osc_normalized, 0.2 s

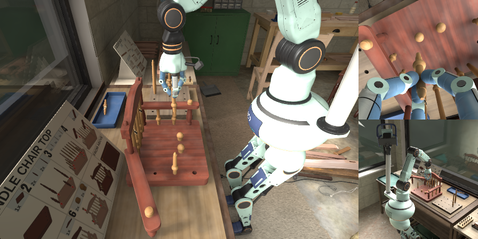R 432 68 268, -3 -1 -100, 80 60 -3, 7, tips 0 -8 146, 11 7 146, -12 7 146. Base. Camera 439 707 633, -3 -79 -61, -100 3 1

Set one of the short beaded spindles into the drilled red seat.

[0.051, 0.283, -0.100, -0.008, 0.011, -0.085, 1.00, 0.000, 0.000, 0.000, 0.000, 0.000, 0.000, 0.000, 0.000, 0.000, 0.000, 0.000, 0.000]
